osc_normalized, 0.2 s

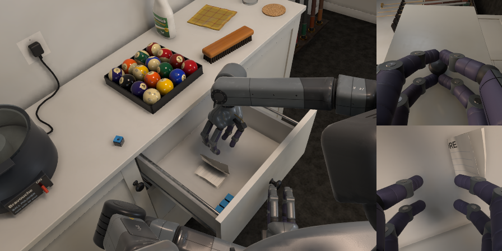R 647 111 70, -13 15 -98, -52 83 19, 47, tips 22 -33 176, 22 33 176, -22 33 176, -22 -33 176. L 431 -40 82, 98 -18 0, 0 0 -100, 0, tips 22 8 175, 22 -9 176, -22 -10 176, -22 8 176. Camera -29 172 952, 66 4 -75, -5 -99 -10

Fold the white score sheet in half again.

[-0.053, 0.028, 0.068, -0.127, -0.029, -0.376, 0.35, 0.000, -0.010, 0.000, 0.000, 0.011, 0.000, 0.000, 0.011, 0.000, 0.000, -0.011, 0.000, 0.000, 0.000, 0.000, 0.000, 0.000, 0.000, 1.00, 0.000, 0.000, 0.000, 0.000, 0.000, 0.000, 0.000, 0.000, 0.000, 0.000, 0.000, 0.000]
